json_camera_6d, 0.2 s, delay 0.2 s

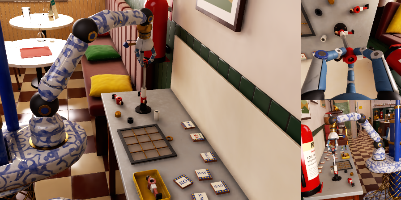R -33 -190 1579, -3 74 68, 24 -65 72, 26, tips 0 -21 144, 15 7 144, -21 12 146. Base. Camera 841, 4 -88 -46
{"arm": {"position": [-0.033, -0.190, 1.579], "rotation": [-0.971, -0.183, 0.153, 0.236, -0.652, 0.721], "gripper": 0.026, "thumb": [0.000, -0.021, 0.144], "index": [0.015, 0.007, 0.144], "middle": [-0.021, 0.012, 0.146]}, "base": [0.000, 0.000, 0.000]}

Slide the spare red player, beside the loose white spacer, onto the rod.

{"arm": {"position": [-0.035, -0.144, 1.602], "rotation": [-0.973, -0.159, 0.167, 0.227, -0.783, 0.579], "gripper": 0.011, "thumb": [0.000, -0.015, 0.142], "index": [0.009, 0.006, 0.141], "middle": [-0.009, 0.004, 0.140]}, "base": [0.000, 0.000, 0.000]}
